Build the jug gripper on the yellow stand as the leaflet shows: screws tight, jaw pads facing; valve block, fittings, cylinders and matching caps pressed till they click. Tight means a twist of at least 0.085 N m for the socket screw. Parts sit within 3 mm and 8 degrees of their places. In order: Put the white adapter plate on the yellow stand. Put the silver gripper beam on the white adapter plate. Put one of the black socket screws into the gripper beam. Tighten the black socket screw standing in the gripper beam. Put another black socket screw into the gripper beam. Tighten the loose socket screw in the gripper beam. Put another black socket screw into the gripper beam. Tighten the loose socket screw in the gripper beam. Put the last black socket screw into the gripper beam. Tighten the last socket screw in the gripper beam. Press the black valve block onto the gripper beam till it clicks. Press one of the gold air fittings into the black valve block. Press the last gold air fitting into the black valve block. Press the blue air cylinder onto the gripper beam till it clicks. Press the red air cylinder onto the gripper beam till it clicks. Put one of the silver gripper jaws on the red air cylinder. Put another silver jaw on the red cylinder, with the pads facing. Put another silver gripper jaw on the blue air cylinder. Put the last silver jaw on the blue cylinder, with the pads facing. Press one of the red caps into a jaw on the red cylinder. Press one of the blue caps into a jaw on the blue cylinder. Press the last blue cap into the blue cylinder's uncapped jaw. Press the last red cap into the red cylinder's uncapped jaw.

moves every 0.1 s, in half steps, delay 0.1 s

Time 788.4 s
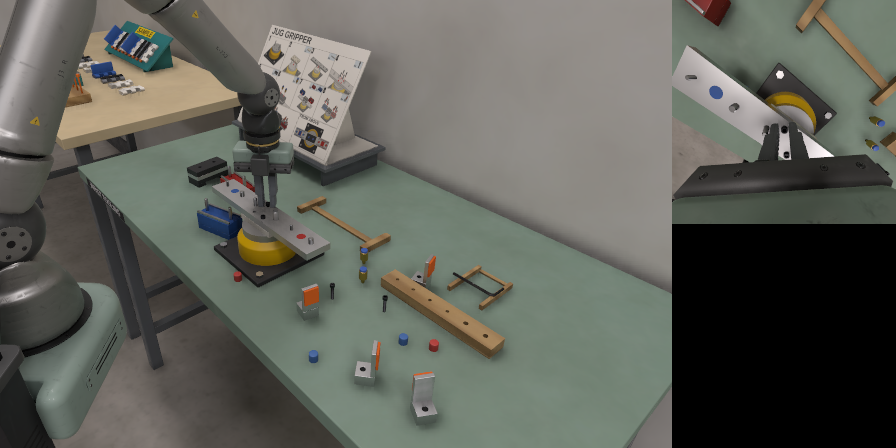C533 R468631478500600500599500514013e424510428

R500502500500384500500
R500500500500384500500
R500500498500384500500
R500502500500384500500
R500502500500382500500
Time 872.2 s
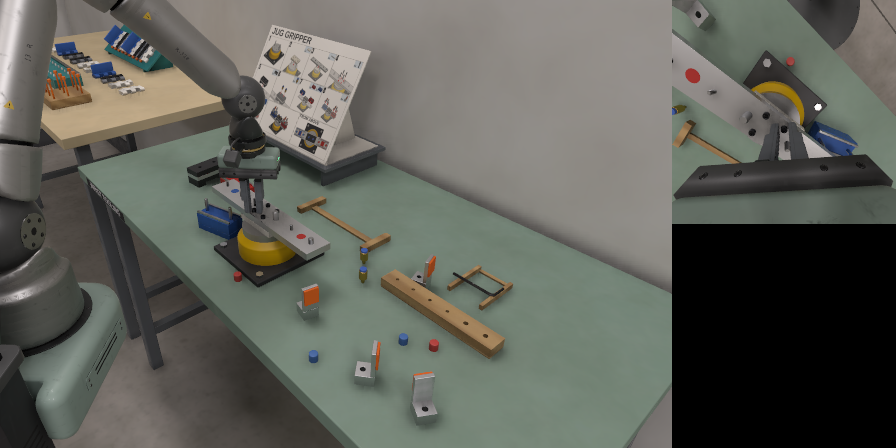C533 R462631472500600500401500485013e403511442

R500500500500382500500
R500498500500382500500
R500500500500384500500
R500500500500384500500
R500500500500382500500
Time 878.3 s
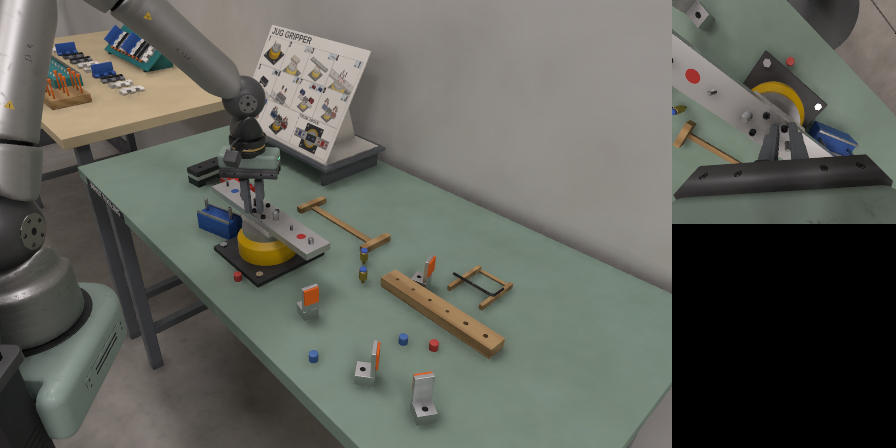C533 R462631472500600500401500485013e403511442

R498500500500382500500
R498500500500382500500
R500500500500384500500
R502500500500384500500
R500500500500382500500
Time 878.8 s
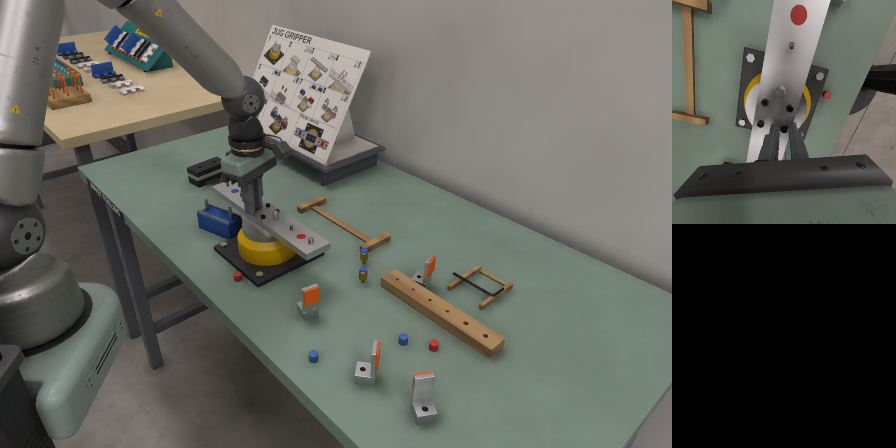C533 R462631472500600500471500404013e410509435

R500500500500382500500
R500500500500384500500
R500498500500384500500
R500500500500384500500
R500500500500384500500
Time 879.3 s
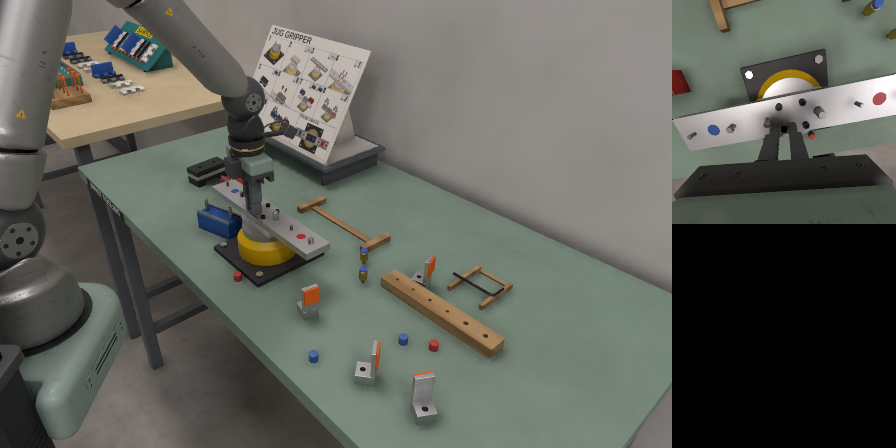C533 R462631472500600500573500432013e415507429

R500500500500382500500
R500500500500382500500
R500500500500384500500
R500500500500384500500
R500500500500382500500
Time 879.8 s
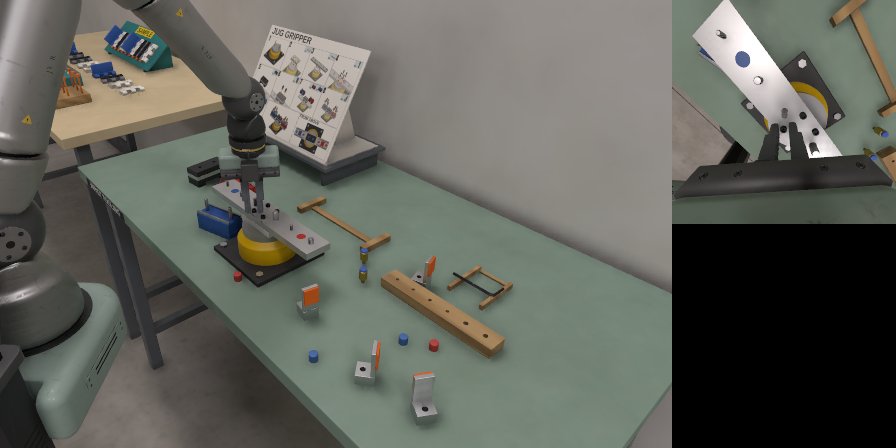C533 R462631472500600500593500536013e421507424

R500500500500382500500
R500500500500384500500
R500500500500384500500
R500500500500384500500
R500500500500386500500
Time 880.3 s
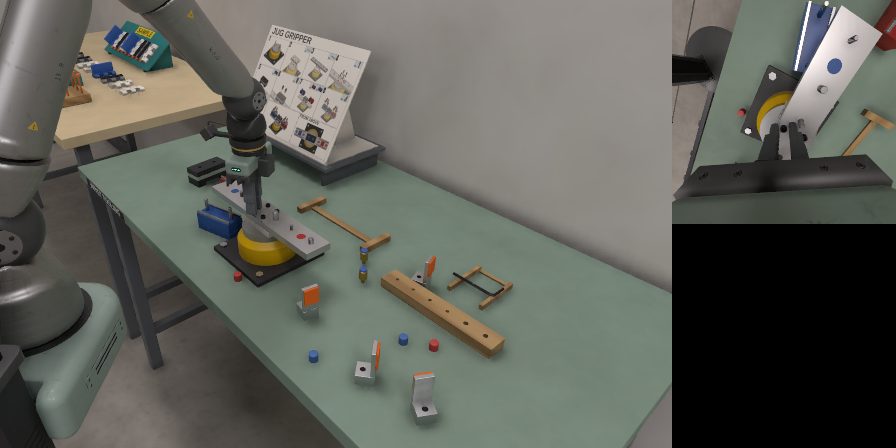C533 R462631472500600500508500600013e426508420

R500500500500398500500
R500500500502418500487
R500500500502452500500
hold
hold
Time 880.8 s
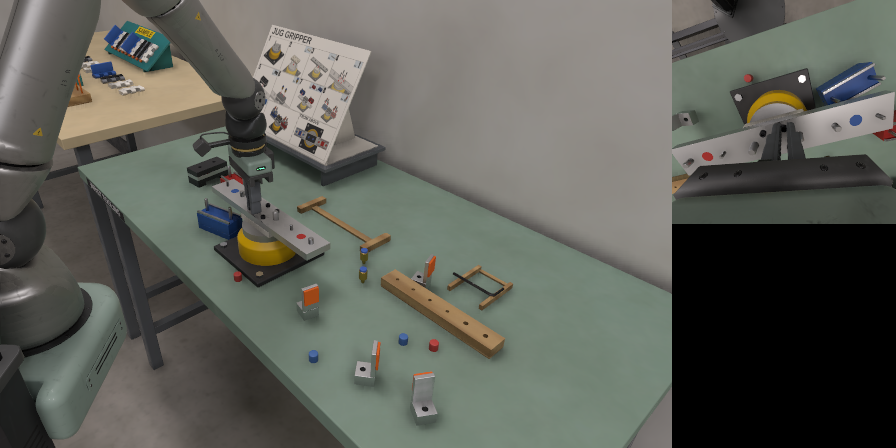C533 R462631472500600500449500586008e430509416

hold
hold
R498502500500550500500
R498502500500600500500
R498502500500616500500
R498502500500618500500
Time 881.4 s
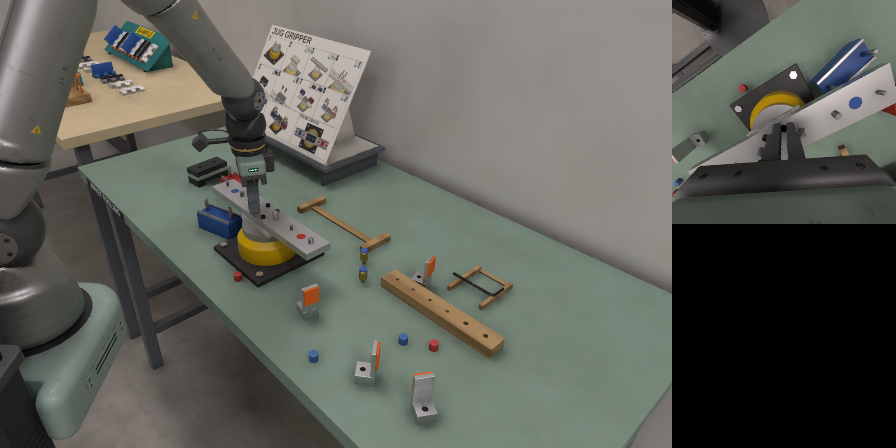C533 R462631472500600500495500600008e426508419

R498502502500618500500
R498502502500616502500
R498502502500616502500
R498502502500618500500
R500502502500618500500
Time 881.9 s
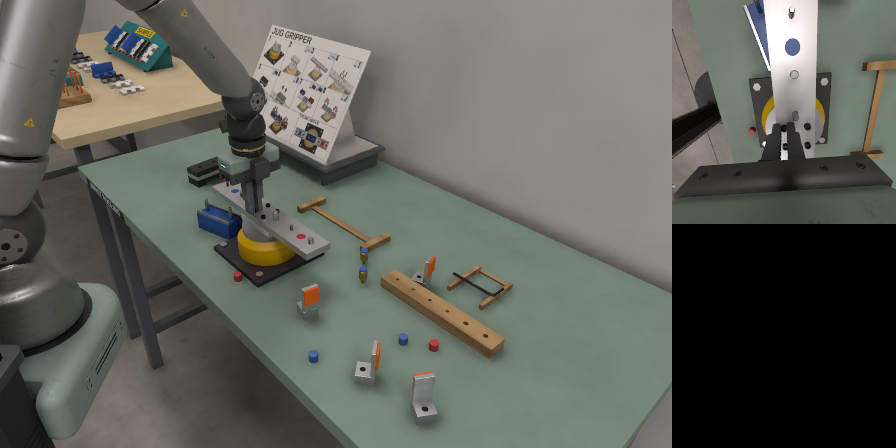C533 R462631472500600500587500548008e420507425

R500500502500618500500
R500500502500618500500
R501500504500618500500
R501500504502618500500
R500500502502618500500
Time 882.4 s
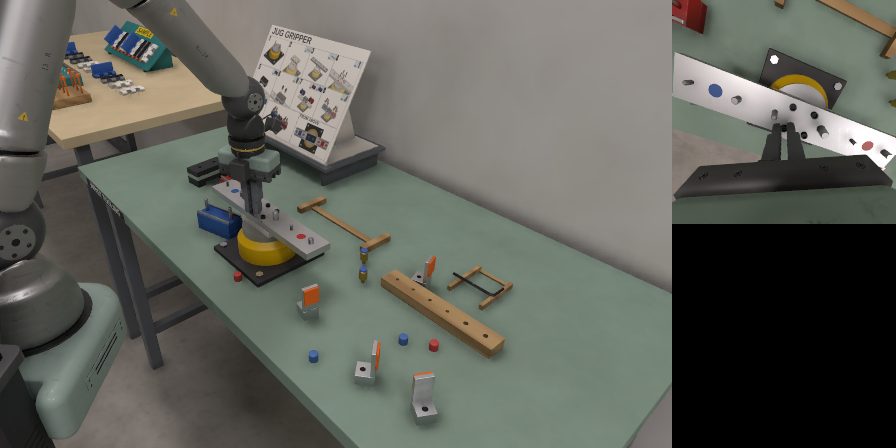C533 R461631472500600500581500442008e415508430

R502500502500616500500
R502500502500616500500
R502500502500618498500
R502500502500618498500
R502500502500618500500e482504519
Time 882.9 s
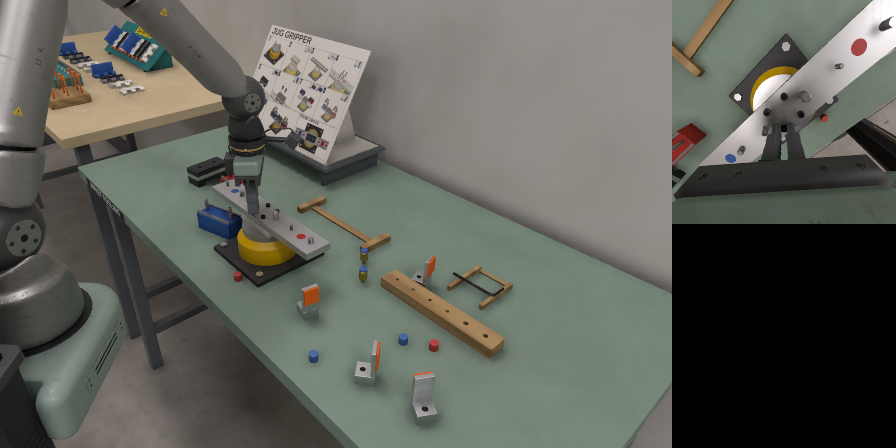C533 R461631472500600500483500401008e409509436

R500500502502620500500
R500500502500620500500
R500500502500618500500
R500500502500616498500
R500502500500614498500
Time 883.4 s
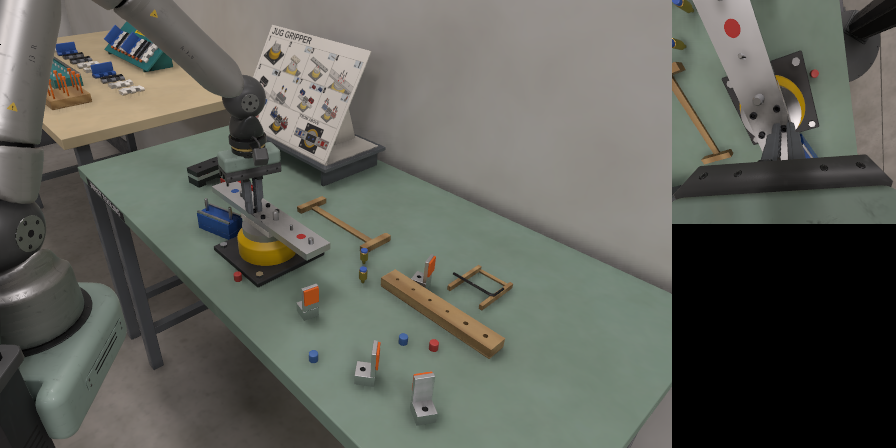C533 R462631472500600500404500472008e403511442

R500502500500604500500
R500502500500584500500
R500502500500548500500
hold
hold
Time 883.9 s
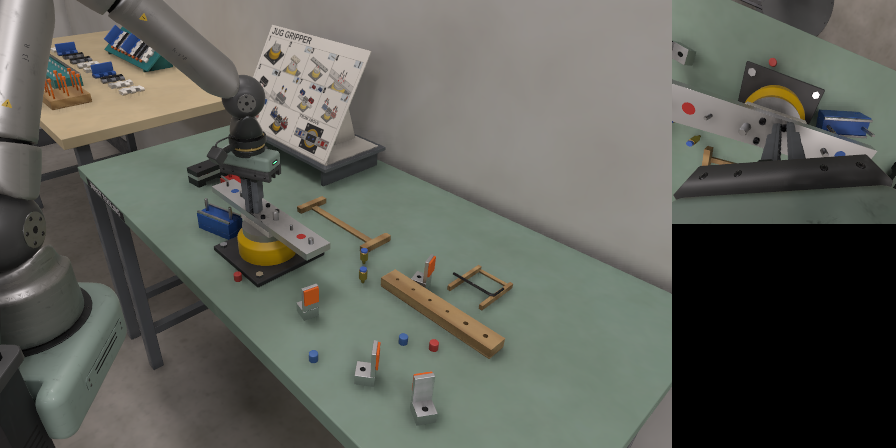C533 R462631472500600500410500543008e398513447

R500502500500498500510
R500502500500498500506
hold
R500500498500500500500
hold
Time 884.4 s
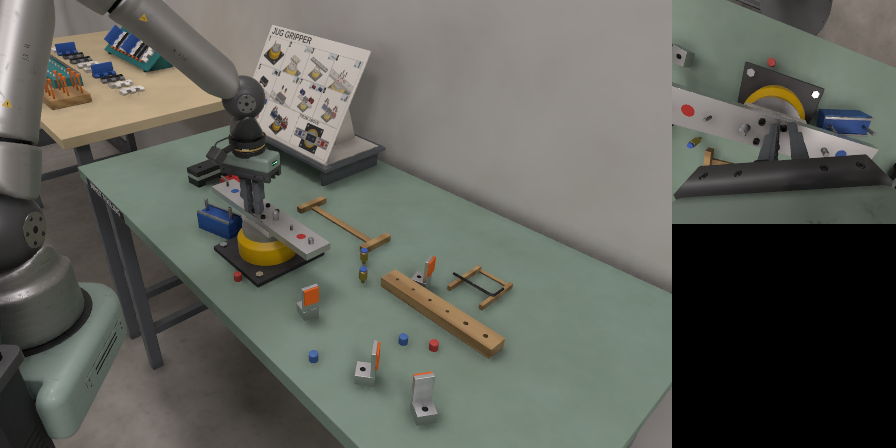C533 R462632472500600500410500543014e398513447

hold
hold
R497472506500494500500
R492446515500486500500
R481448537500464500500
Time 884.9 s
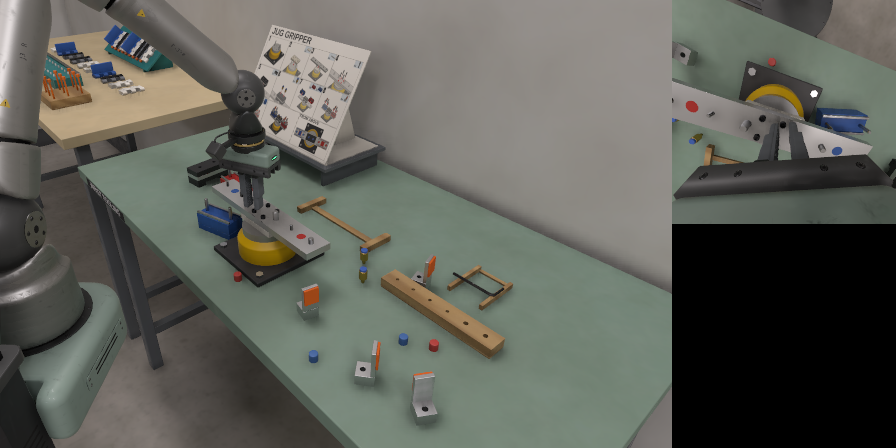C533 R461625474500600500408500539014e396511443

R470464559500444500540
R463480570500434500540
R461492572500430500540
R464502574500428500516
R462508574500430500500
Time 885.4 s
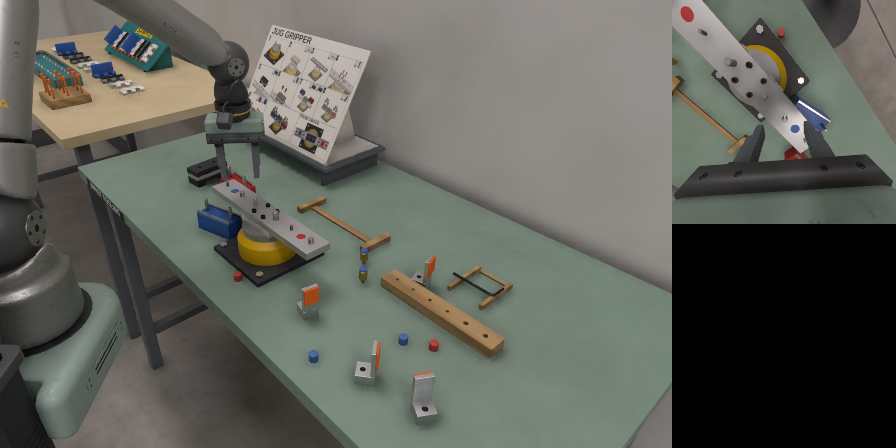C533 R451620492500600500403500478062e394511444

R462512574500430500500
R462516574500430500500
R464518574500430500500
R462518574500430500500
R462520574500430500500
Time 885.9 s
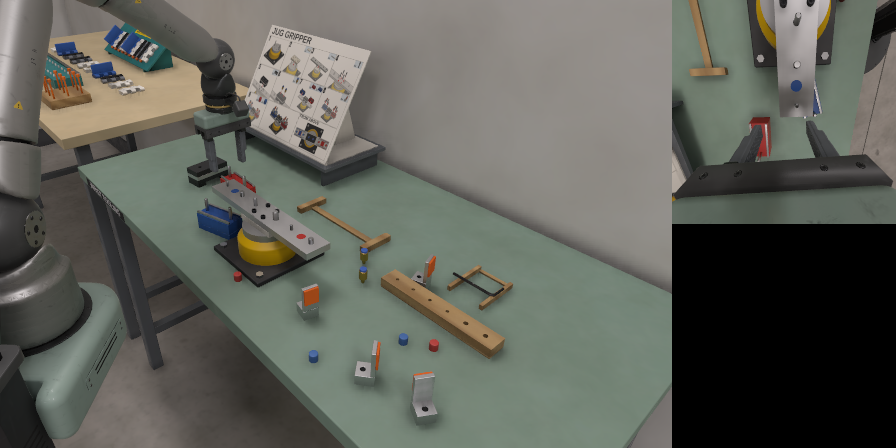C533 R441625513500600500438500421062e394517452

R463522572500430502500
R463524572500430502500
R463524572502430500500
R461526572502432500500
R461526572500432500500
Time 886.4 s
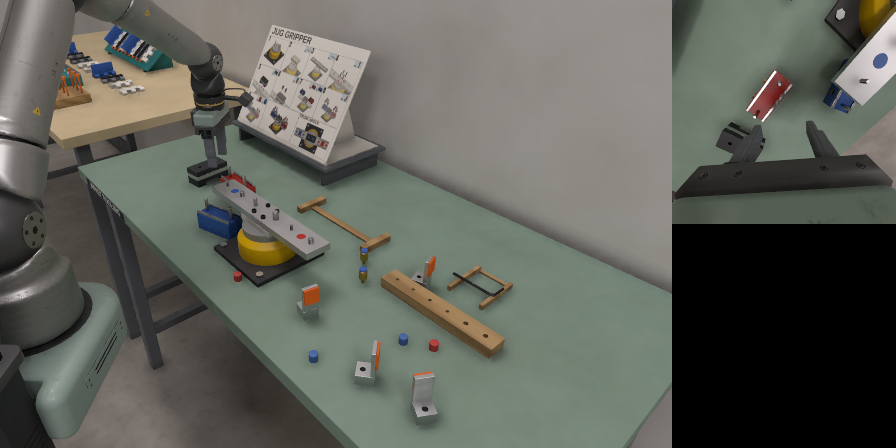C533 R430631532500600500501500400062e397526462

R464528574500432500500
R463530572502432500500
R463532570500432500500
R465532567500434500500
R473530554500448502500
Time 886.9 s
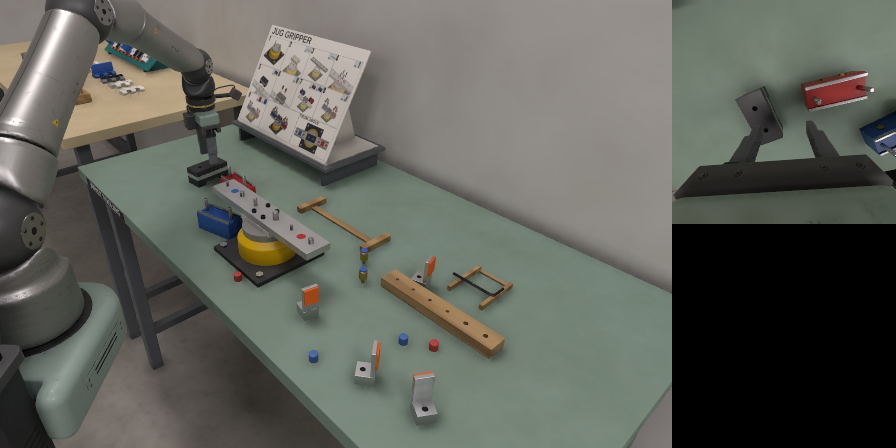C533 R420640552501600499561499421062e399541474

R481522537502464502500
R491512519502482500500
hold
hold
hold
R500526502
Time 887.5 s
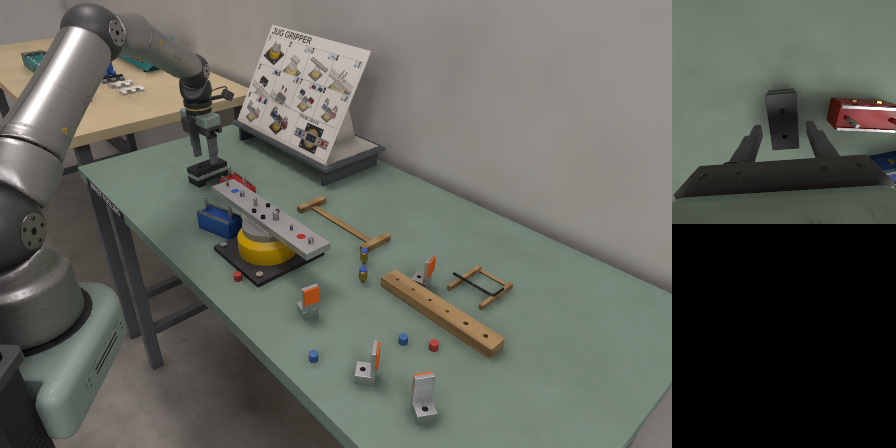C533 R417643557500600500574500433062e399547477

R500550502
R500552500
R500536500
R500520500
hold
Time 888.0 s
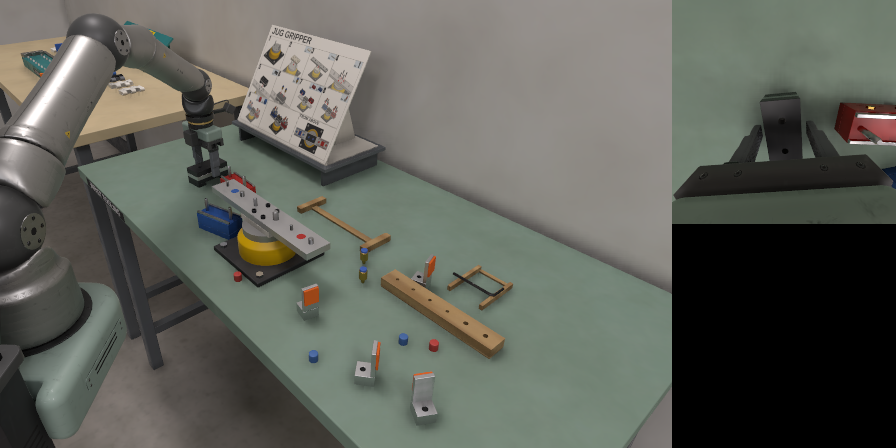C533 R417653557500600500574500432062e400552479

hold
R500500500500500500460
R500500500500500500460
R500500500500500500460
R500500500500500500490
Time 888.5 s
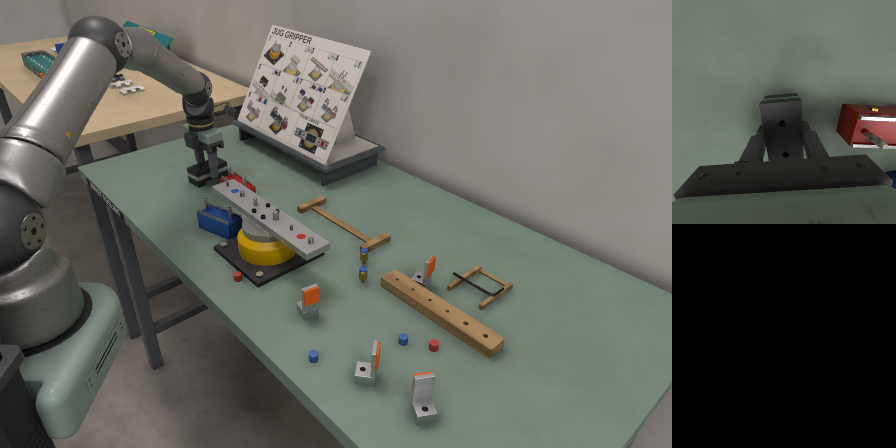C533 R417653557500600500574500432046e400552479

R500500500500500500490
R500500500500500500490
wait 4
R507470489500494500500
R513440476500488500500
R524418456500480500500
R534414441500472500500
R543416428500466500500
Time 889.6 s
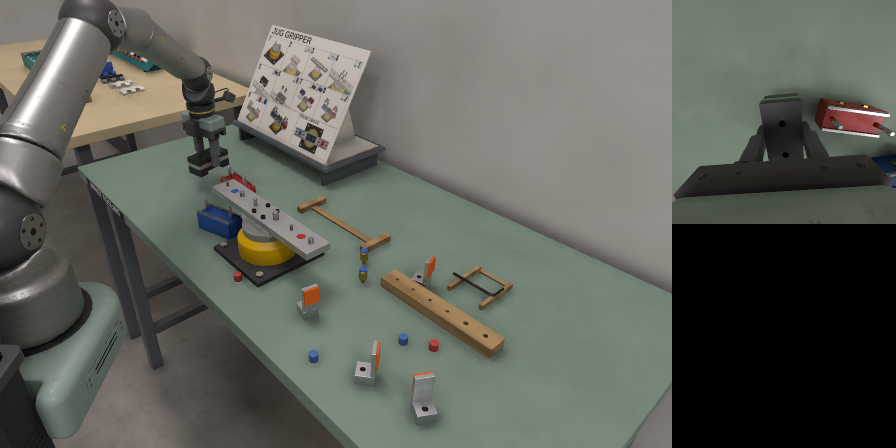C533 R423638549500600501583500444046e402537470

R546426421498462500500
R549440417498458500500
R551448412500458500500
R552456408500456500500
R554464408498456500500
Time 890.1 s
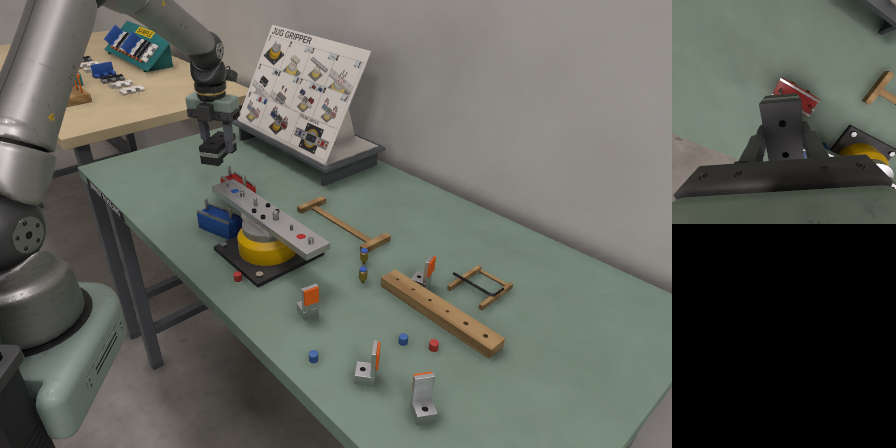C533 R434623528500600501597500476046e408521455

R554472408498454500500
R556476406500454500500
R556482406500454500500
R556490406498454500500
R554496406498454500500
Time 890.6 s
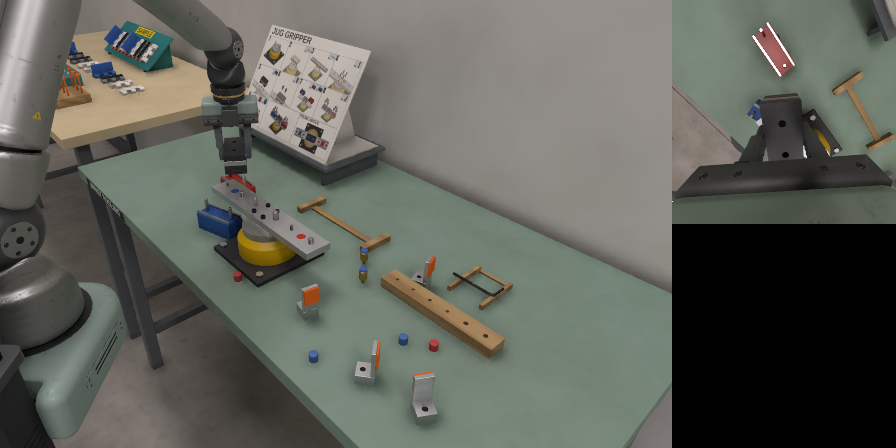C533 R450617502500600501598500520046e414510436

R555500404500454500500
R554506406500454500500
R552512410500456500500
R543514428500464500500
R529512450500474498500
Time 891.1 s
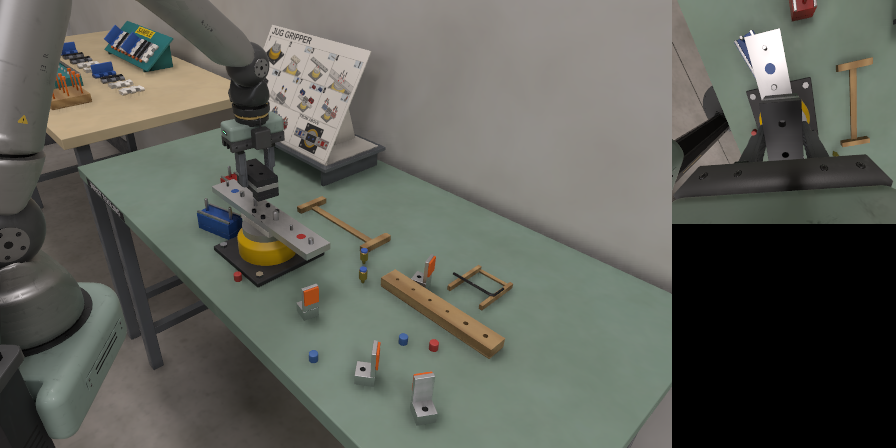C533 R466619475499600501579500561046e419505421

R515506474
R505500491500496500500
hold
hold
hold
hold
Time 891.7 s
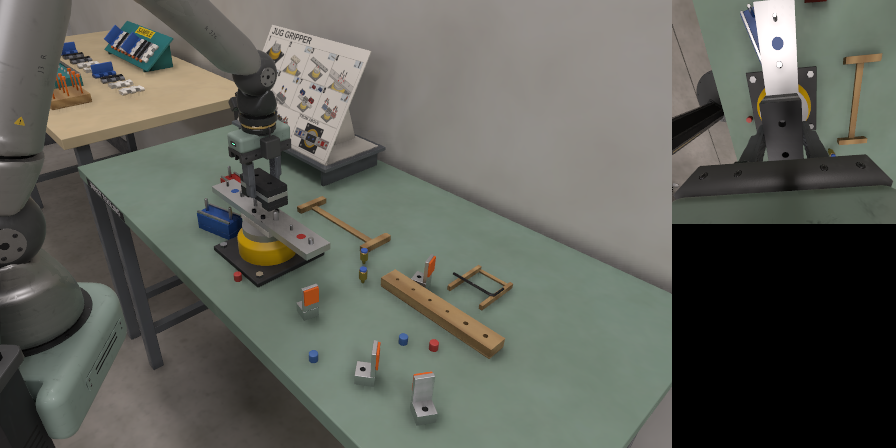C533 R467620472500600501575500566046e419505419

R500508502498500498500
R498516502
R498518502
R500512500
R502510500
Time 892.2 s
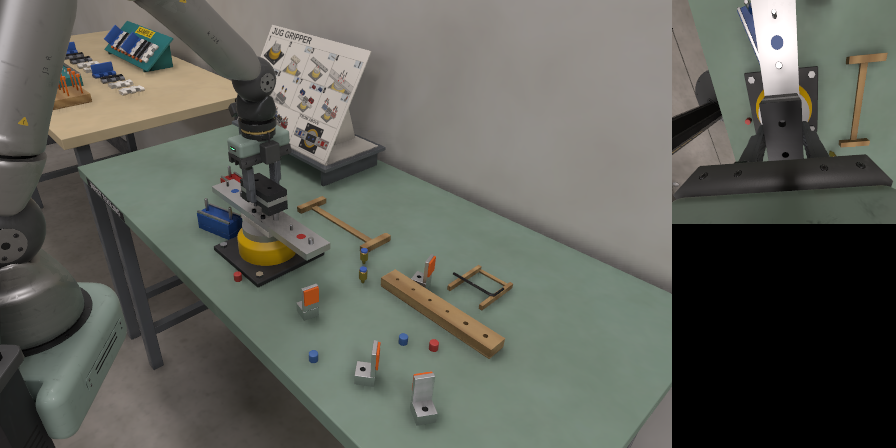C533 R467624472500600500575500566046e421506421

R502508500
hold
hold
R500492500500504500500
R500476500500514500500
R500476500500542500500
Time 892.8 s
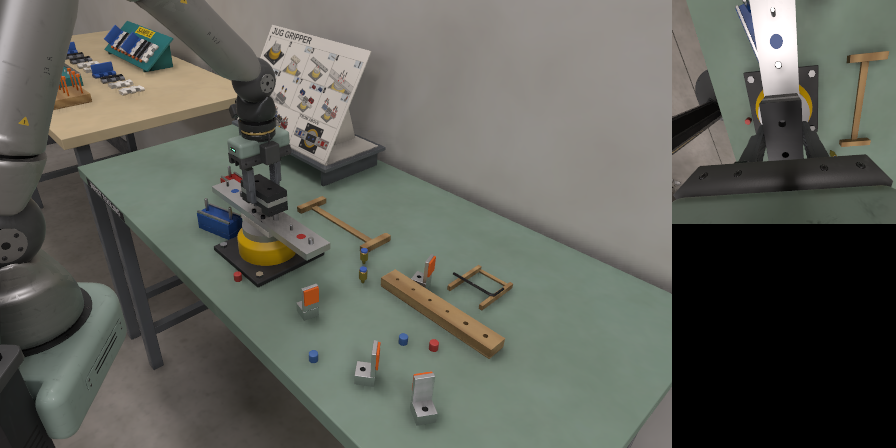C533 R467623472501600499577500564046e419506421

R500490500500570500500
R500498502502586498500
R500498500502594498500
R500498500500596500500
R500498500500596500500
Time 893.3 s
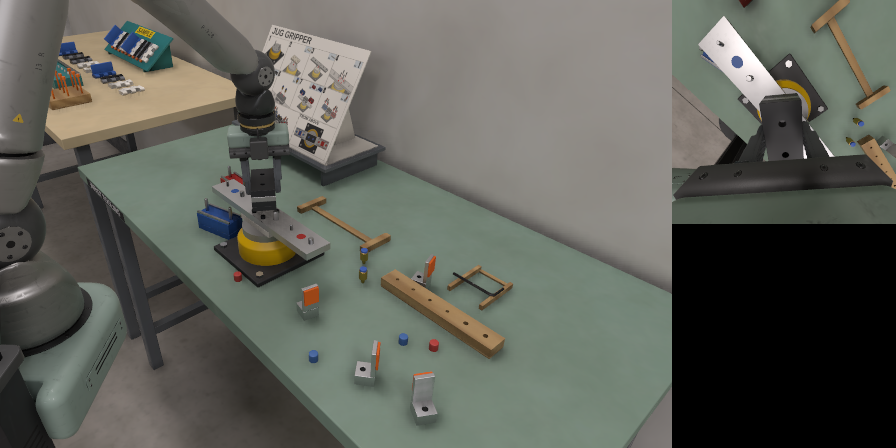C533 R467620472501600499600499495046e416505423

R500498500502596500500
R500498500502596500500
R500498500500598500500
R500498500500598500500
R500498498500596500500
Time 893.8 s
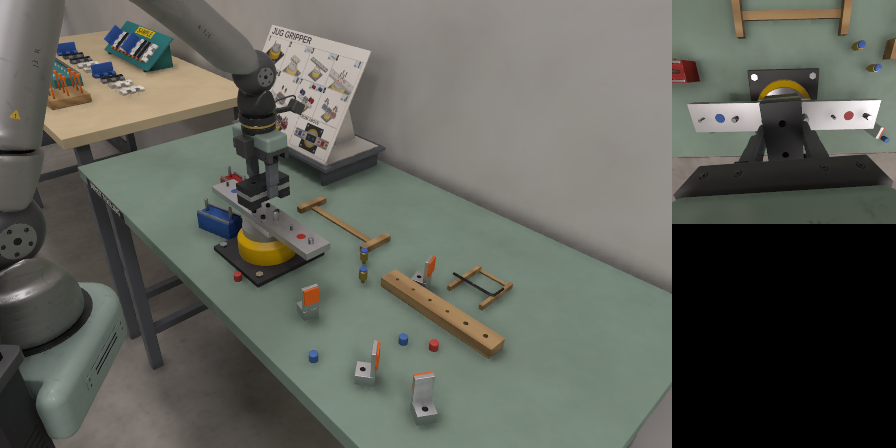C533 R467620472500600499556499417046e413506427

R500500498500598500500
R500498500500598500500
R500498500500596500500
R500500500500596498500
R500500500500592498500
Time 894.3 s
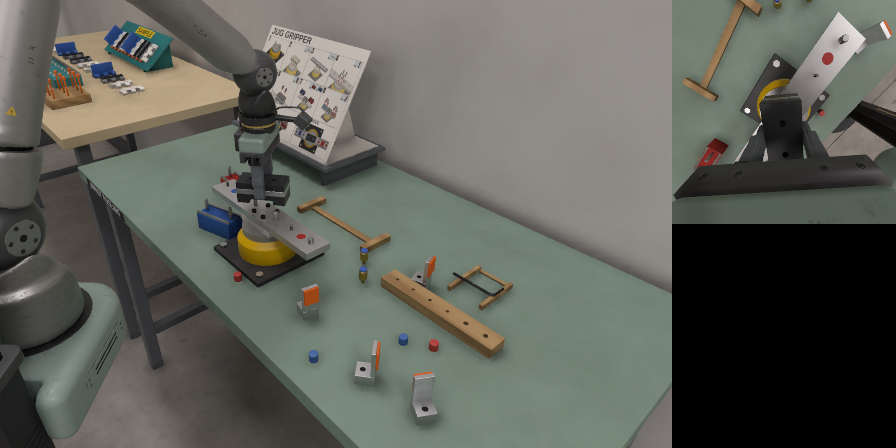C533 R467620472500600499476499403046e410506430

R500498500502574500500
R500498498502552500500
R500498498500528500500
R500498500
hold
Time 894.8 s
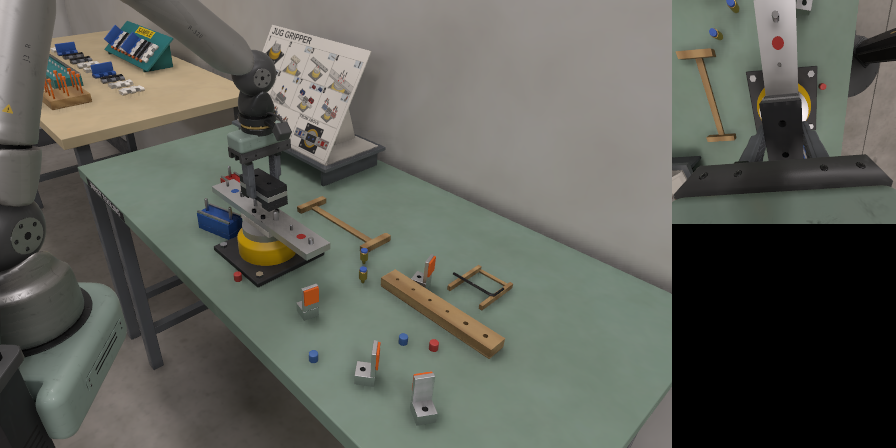C533 R467620472500600500424500435046e407507432

R500498500500500500500
R500500500
R500508500
R498514500e510504503
R500516500
R502514498
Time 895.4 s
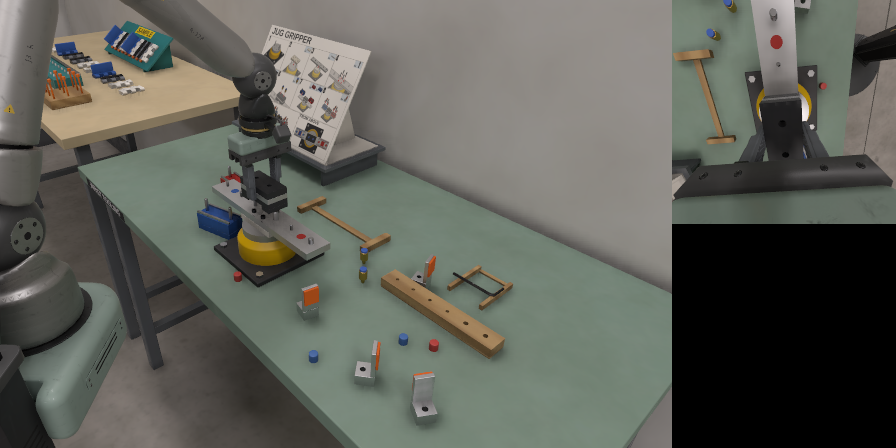C533 R467622472500600500424500435046e408507433

R500518500
R498524500500502502500
R498522500
R500514500
R498512500
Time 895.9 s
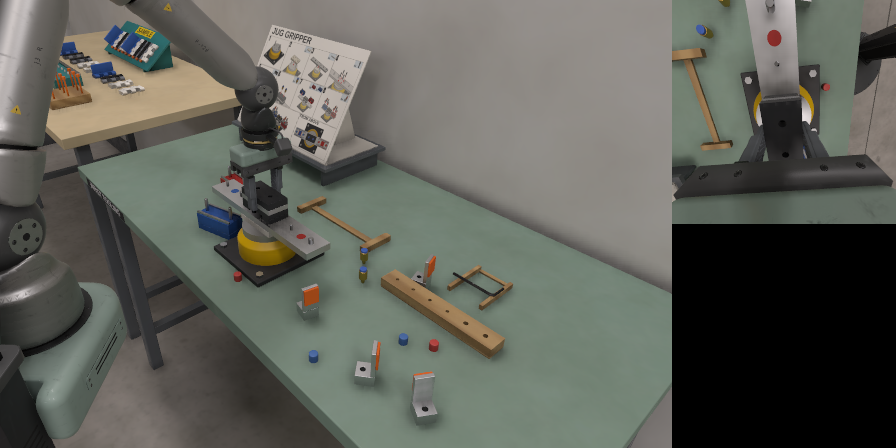C533 R467628472499600500424499435046e410509436

R498516500
R498522500
R498526500
hold
hold
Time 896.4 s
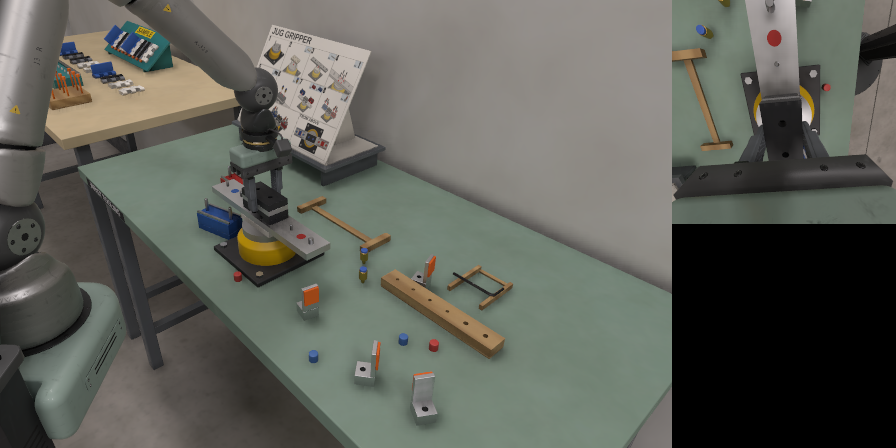C533 R468628472500600500424500435046e411509436

R498510500
R498498500
R498494500
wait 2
R498496500500500500510
R498496500500500500509
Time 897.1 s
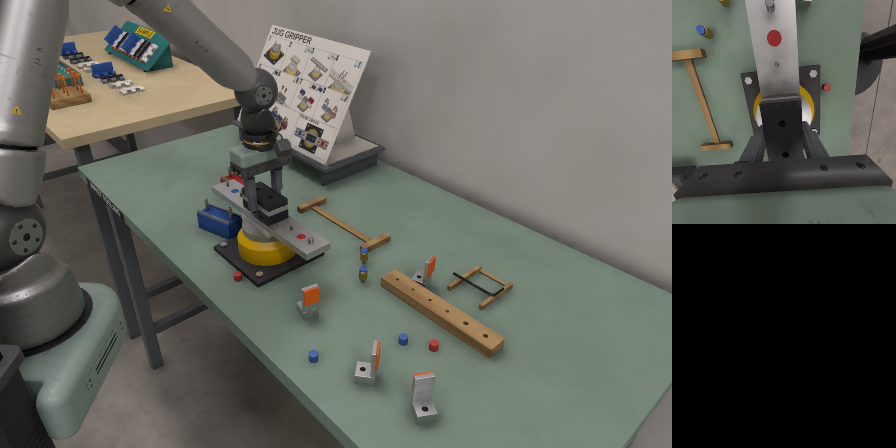C533 R468628472500600500424500435046e410509436

hold
hold
hold
hold
R500468500
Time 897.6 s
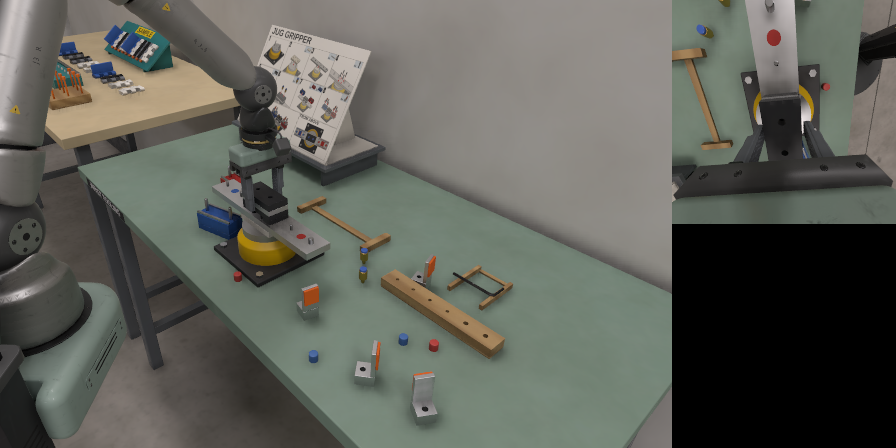C533 R467627472500600500424500435055e410509435

R506438499500498500500
R526438486500496500500
R553456473500492500500
R581476459500488500500
R600494448500484500477
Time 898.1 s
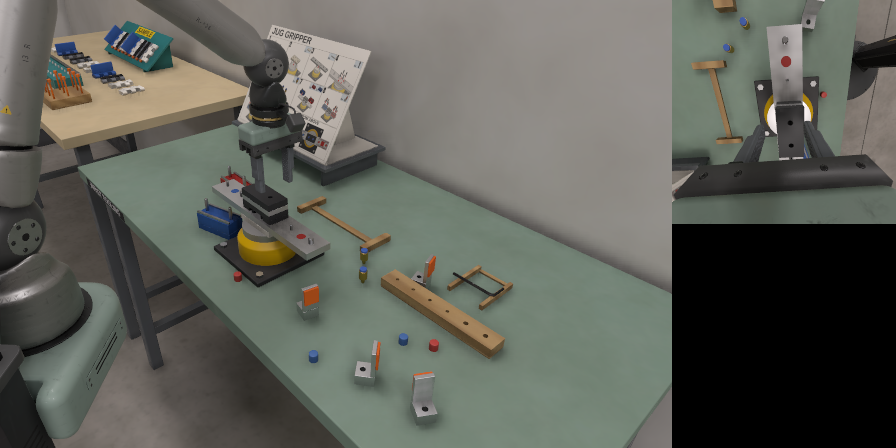C533 R475615468500600500427500432055e409506430

R607518445500482500500
R604536445500482500500
R598554448500484500500
R588570454500486500500
R575586459500488498500
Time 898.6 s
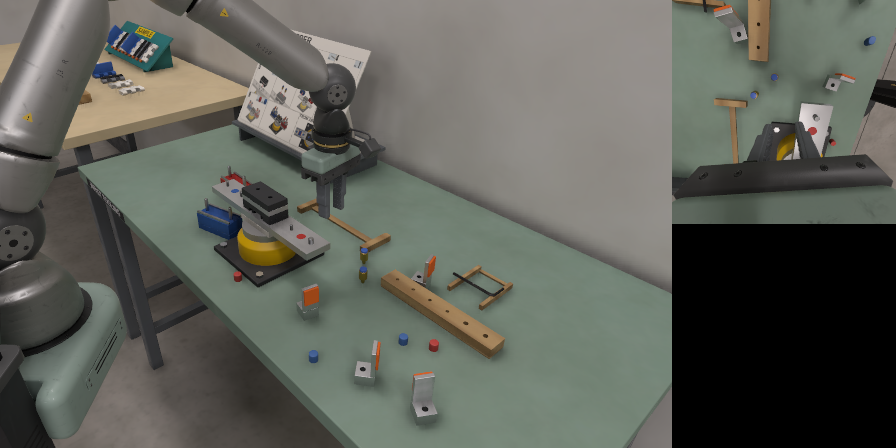C533 R506626452499600500440499420032e433517434

R562594467500490498500
R543584478500494498500
R526564486500496498500
R510532497
R502510500
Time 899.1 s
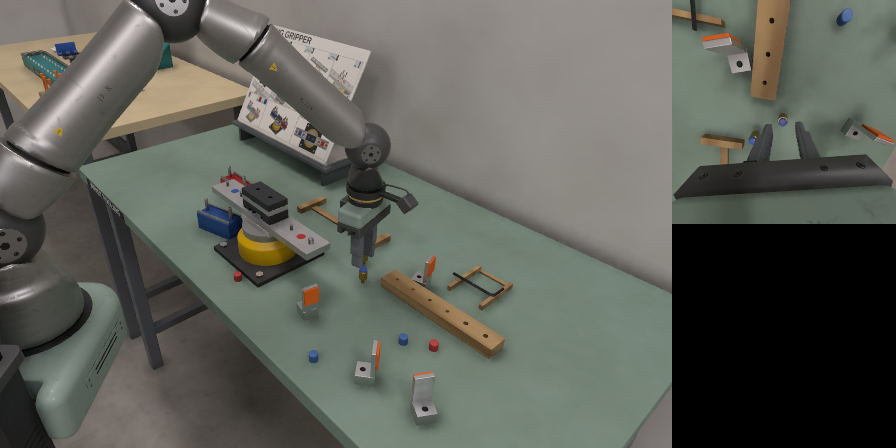C533 R516645446500600499445499417032e447529436

hold
hold
R498520502
R499538504
R498540502
R500526500
